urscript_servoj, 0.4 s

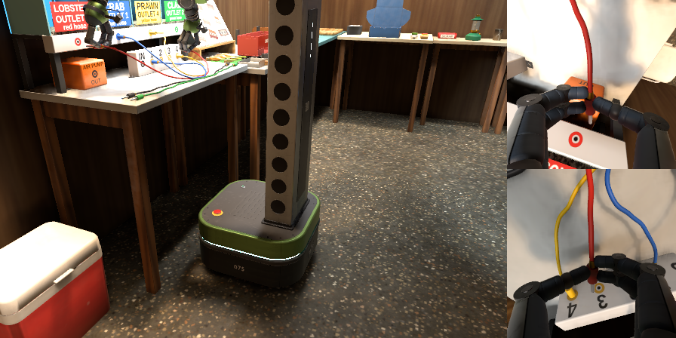R joints -23 -6 86 -33 -90 -52, 423 -141 881, 21 10 -97, 12 98 13, 5, tips 0 -10 125, 12 11 131, -12 13 131. L joints 13 -4 95 -29 -80 -88, 468 336 945, 22 -16 -96, -14 97 -19, 5, tips 0 10 125, 12 -12 131, -12 -13 131. Torso joints 837. Base. Camera -531 1355 1108, 35 -84 -42, -92 -39 1
servoj([-0.3951, -0.1089, 1.5087, -0.5772, -1.5626, -0.9157]) # right
rq_move(244) # right
set_thumb([0.000, -0.010, 0.125]) # right
set_index([0.012, 0.011, 0.131]) # right
set_middle([-0.012, 0.013, 0.131]) # right
servoj([0.2306, -0.0685, 1.6652, -0.4991, -1.3941, -1.5332]) # left
rq_move(244) # left
set_thumb([0.000, 0.010, 0.125]) # left
set_index([0.012, -0.012, 0.131]) # left
set_middle([-0.012, -0.013, 0.131]) # left
set_torso([0.837])
set_base([0.000, 0.000, 0.0000])

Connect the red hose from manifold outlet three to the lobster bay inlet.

servoj([-0.3461, -0.0447, 1.3297, -0.6150, -1.3052, -1.0653]) # right
rq_move(255) # right
set_thumb([0.000, 0.008, 0.111]) # right
set_index([0.012, -0.008, 0.117]) # right
set_middle([-0.012, -0.008, 0.117]) # right
servoj([0.2414, -0.0232, 1.6394, -0.4262, -1.3028, -1.7498]) # left
rq_move(255) # left
set_thumb([0.000, -0.003, 0.117]) # left
set_index([0.012, 0.003, 0.123]) # left
set_middle([-0.012, 0.002, 0.122]) # left
